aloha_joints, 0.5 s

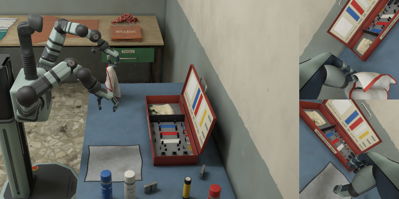R joints 167 48 48 98 77 -24 -47, 463 -318 239, 0 1 -100, 100 -1 0, 52, tips 12 7 105, 18 72 105, 3 72 106, -11 72 102. L joints 157 19 62 92 69 -28 -22, 491 94 255, 1 0 -100, -100 7 -1, 0, tips 12 -32 105, 17 -42 106, 3 -41 105, -11 -39 102. Torso joints 555. Base. Camera 521 -1724 1132, 9 85 -52, 100 -8 3
[2.738, 0.336, 1.077, 1.603, 1.199, -0.485, -0.379, 0.00, 0.012, -0.032, 0.105, 0.017, -0.042, 0.106, 0.003, -0.041, 0.105, -0.011, -0.039, 0.102, 2.923, 0.842, 0.841, 1.710, 1.346, -0.417, -0.816, 0.65, 0.012, 0.007, 0.105, 0.018, 0.072, 0.105, 0.003, 0.072, 0.106, -0.011, 0.072, 0.102, 0.555, 0.000, 0.000, 0.000]

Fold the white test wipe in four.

[2.741, 0.352, 1.076, 1.614, 1.199, -0.483, -0.381, 0.00, 0.015, -0.057, 0.093, 0.016, -0.027, 0.098, 0.004, -0.034, 0.102, -0.011, -0.038, 0.102, 2.924, 0.833, 0.848, 1.716, 1.348, -0.419, -0.804, 0.65, 0.012, 0.007, 0.105, 0.018, 0.072, 0.105, 0.003, 0.072, 0.106, -0.011, 0.072, 0.102, 0.555, 0.010, -0.063, -0.002]
